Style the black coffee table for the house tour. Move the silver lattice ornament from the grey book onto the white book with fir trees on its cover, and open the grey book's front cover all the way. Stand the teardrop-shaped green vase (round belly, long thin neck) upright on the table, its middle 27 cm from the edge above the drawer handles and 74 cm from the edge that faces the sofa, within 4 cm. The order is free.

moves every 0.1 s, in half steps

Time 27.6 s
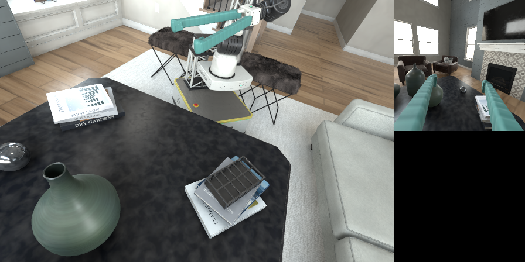C544 R500567436414526457456505590190e582451572

R500502500
R510514493502500499500
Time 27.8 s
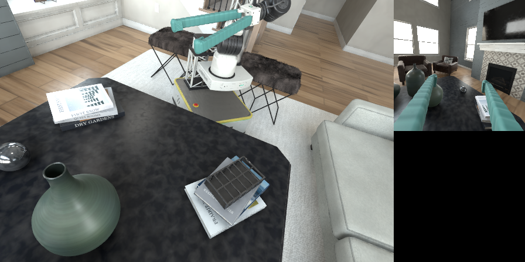C544 R500567436414526457456505590190e582451572

R523530481504498495500
R538548468507496493500
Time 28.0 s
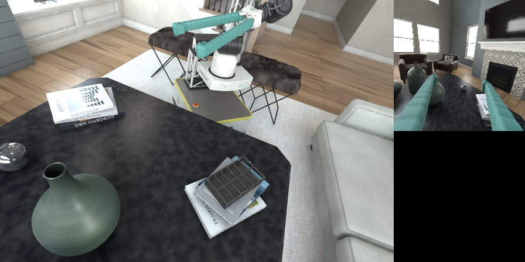C544 R502570435414527457456504590190e583452570

R551560461507494490500
R562568453509494489500
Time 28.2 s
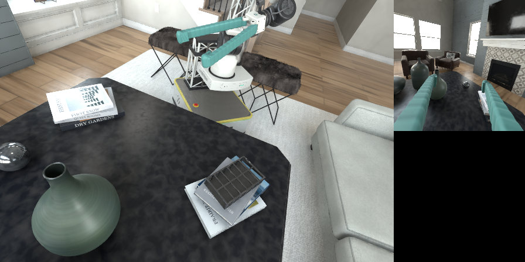C544 R509577429416532456454503589190e584453565

R565572450508494487500
R569574448508492487500
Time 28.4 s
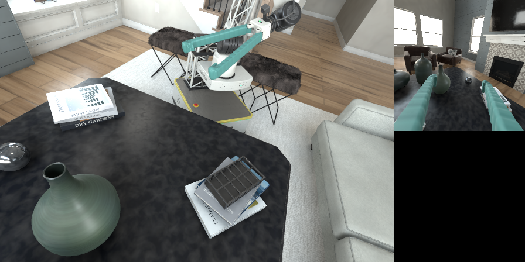C544 R514583425418536456453502588190e586454558

R569574448509492489500
R570574450509492489500
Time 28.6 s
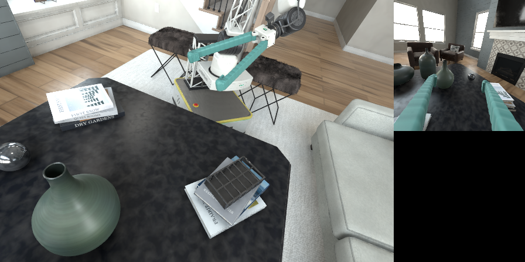C544 R522591420420540455451501587190e589456551

R569574448507492490500
R570574450506492488500
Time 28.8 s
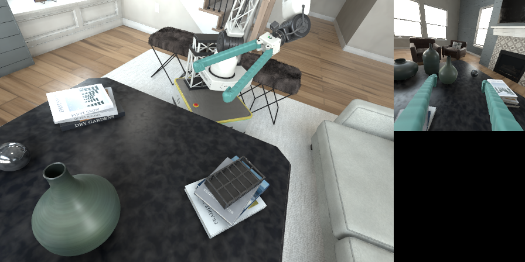C544 R531600413423545455449500586190e592458544

R567574446505492489500
R569572448506492491500
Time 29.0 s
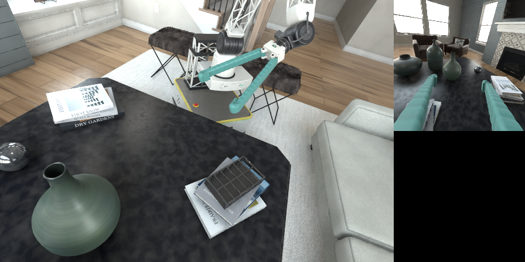C544 R538608408425548454448500585190e595460537

R569576448505494494500
R567576449503494493500
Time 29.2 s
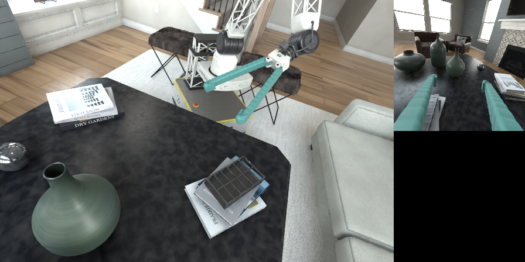C544 R546616402427550454447499584190e599464529

R565576450503494493500
R564574452
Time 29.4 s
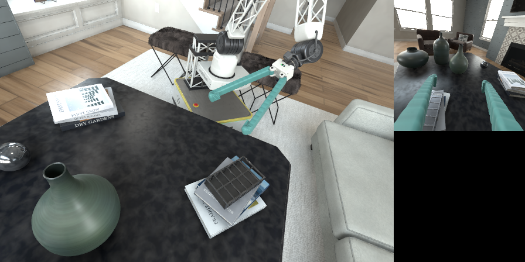C544 R552623397428552453445500584190e603468522

R567578449502496496500
R569576448
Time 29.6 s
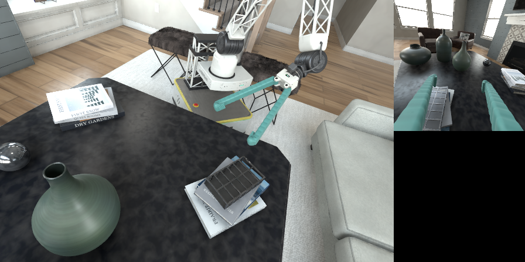C544 R559631391429552454445499584190e608473513

R569572448500496497500
R570572450502496496500
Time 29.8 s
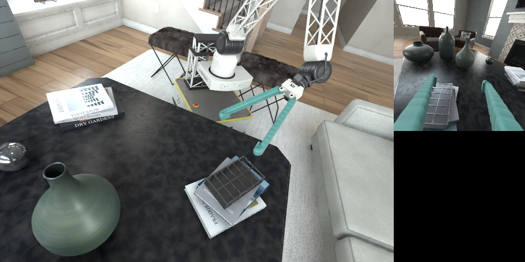C544 R567639386429553453445499583190e614479505

R570570450501494494500
R570572450501494494500
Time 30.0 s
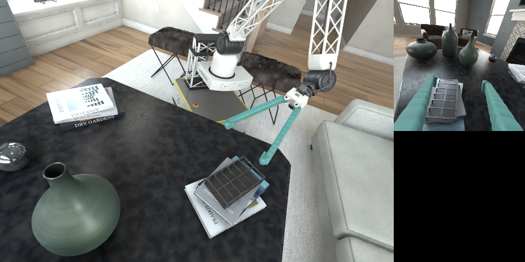C544 R573644382430554453444499583190e619484499

R565574453501494494500
R553574457502494496500
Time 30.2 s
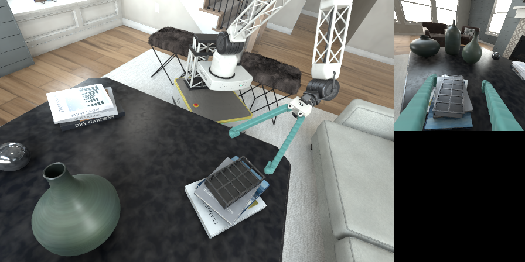C544 R580652377431555453443499582190e624490493

R537570463502494496500
R516566471
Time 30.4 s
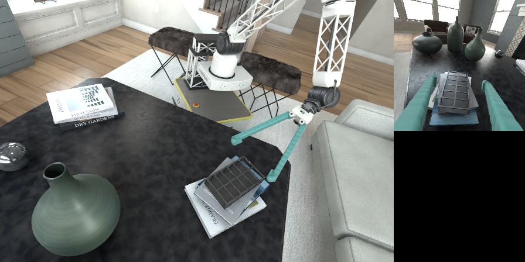C544 R584660373432556453442499582190e627495487

R502554479499496496500
R495538486
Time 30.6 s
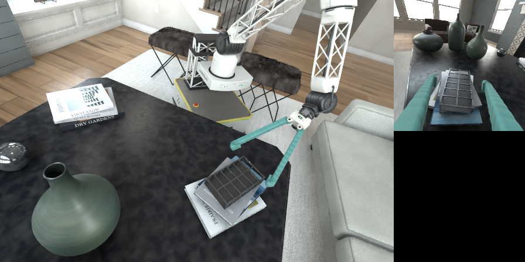C544 R584666370433557452441499581190e628499483

R496516495
hold
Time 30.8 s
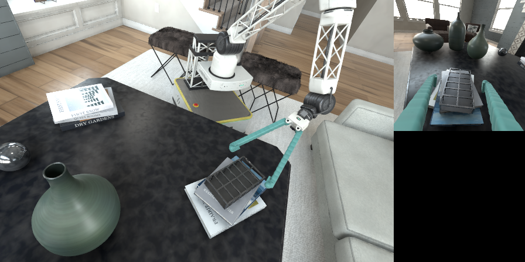C544 R584667370434557452441500581190e628500482

hold
hold
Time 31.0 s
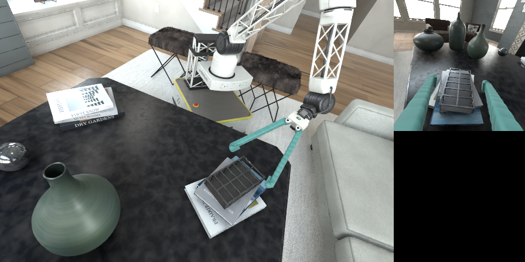C544 R584667370434557451441500581190e628500482

hold
R500504500
hold
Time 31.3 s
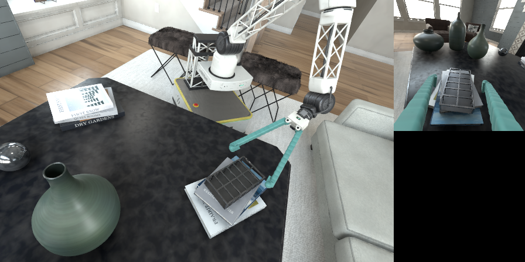C544 R584667370434557451441500581190e628500482

hold
hold
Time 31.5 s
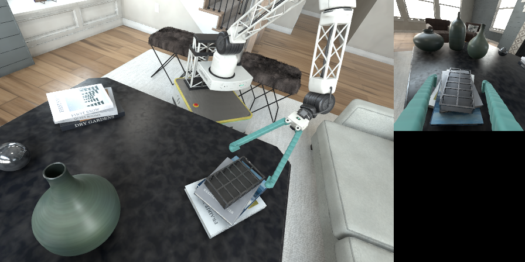C544 R584667370434557451441500581190e628500482

R486520491
R470538479
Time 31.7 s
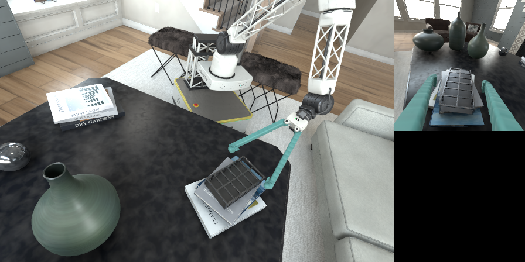C544 R583668369434557451441500581190e627501481

R456554470
R454554467500500500484
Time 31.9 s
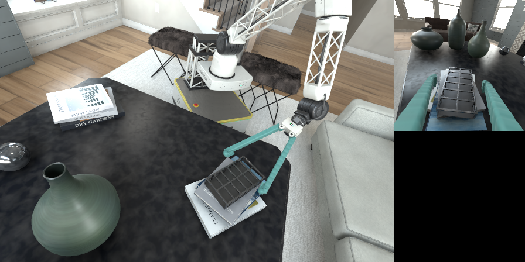C544 R579674366434557452441500581190e626505476

R458554469
R463546472498498501460
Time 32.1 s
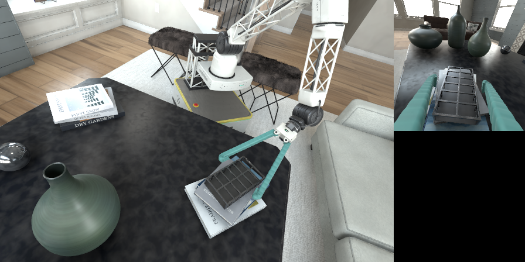C544 R573681362434558452441499581188e623509471

R469538478498498501460
R476530483500498500460
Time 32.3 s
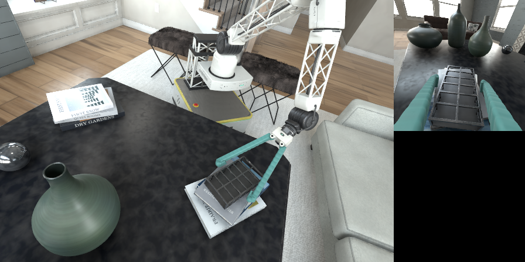C544 R570684360434557452441499581172e622512468

R486518491499500498460
R495508496499500498460
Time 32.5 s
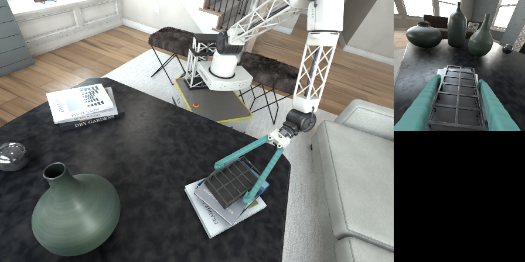C544 R569686359434557452441500581159e621514466

R500502500500500500460
R500500500500498500460
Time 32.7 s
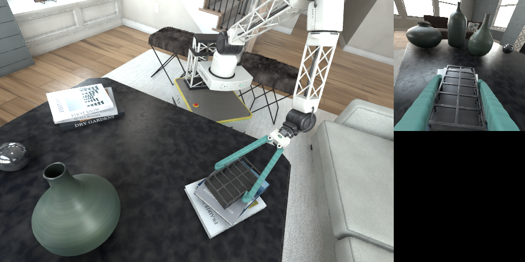C544 R569686359434557452441500581152e621514466

R500502500500500500490
R500498500500500500490
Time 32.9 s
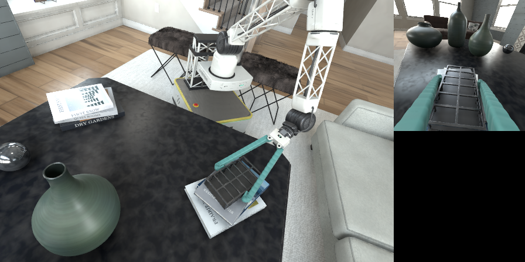C544 R569686359434557452441500581151e621514466

R501488502500500500490
R498472501
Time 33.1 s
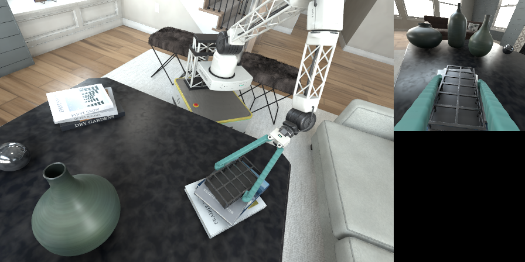C544 R569684359434557451441500580151e621513466

R489452505
R479442512
